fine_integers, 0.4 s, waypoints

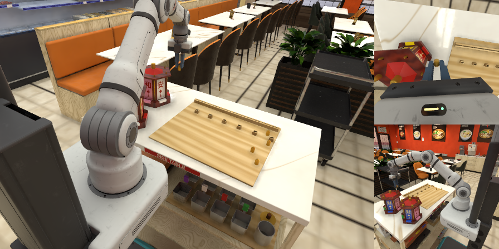R 715 176 1103, 0 -1 -100, 17 -99 1, 15. Base. Camera -255 -366 1528, 73 36 -58, 48 -88 6
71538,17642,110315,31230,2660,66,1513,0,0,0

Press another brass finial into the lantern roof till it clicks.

70879,30814,113141,31270,2673,89,716,-9,0,0
